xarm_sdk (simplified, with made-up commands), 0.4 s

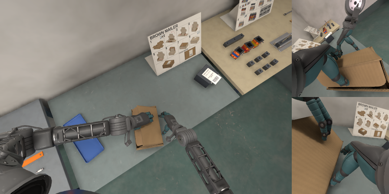R 399 8 855, -20 31 -93, 84 54 0, 96, tips 15 -10 124, 21 104 125, 4 105 125, -13 105 122. L 339 102 934, 3 -2 -100, -82 57 -4, 83, tips 15 4 124, 21 -94 125, 4 -94 125, -13 -95 121. Base. Head 26 69. Camera 210 24 1738, 33 16 -93, 44 -90 0
right.set_servo_cartesian([399.2, 7.8, 854.9, 179.9, -21.7, 122.8])
right.set_gripper_position(850)
right.move_thumb(15.1, -10.4, 123.6)
right.move_index(20.6, 104.3, 124.7)
right.move_middle(4.1, 104.8, 125.0)
right.move_ring(-12.8, 104.8, 121.7)
left.set_servo_cartesian([338.9, 101.7, 933.7, -177.8, 0.1, -124.9])
left.set_gripper_position(735)
left.move_thumb(14.7, 4.0, 123.7)
left.move_index(20.9, -94.2, 125.3)
left.move_middle(4.4, -93.8, 125.2)
left.move_ring(-12.5, -94.8, 121.4)
base.move(0.0, 0.0, 0.0)
head.move(25.9, 68.7)

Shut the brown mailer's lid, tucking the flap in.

right.set_servo_cartesian([398.8, 7.8, 854.9, 179.9, -21.7, 122.8])
right.set_gripper_position(849)
right.move_thumb(15.5, -10.0, 123.9)
right.move_index(20.6, 104.3, 124.8)
right.move_middle(4.3, 105.3, 125.3)
right.move_ring(-12.8, 105.0, 121.7)
left.set_servo_cartesian([333.8, 108.8, 903.6, -169.6, -3.1, -125.3])
left.set_gripper_position(595)
left.move_thumb(15.0, -2.6, 124.9)
left.move_index(20.8, -94.7, 125.6)
left.move_middle(4.4, -93.9, 125.2)
left.move_ring(-12.5, -95.0, 121.2)
base.move(0.1, -0.1, 0.0)
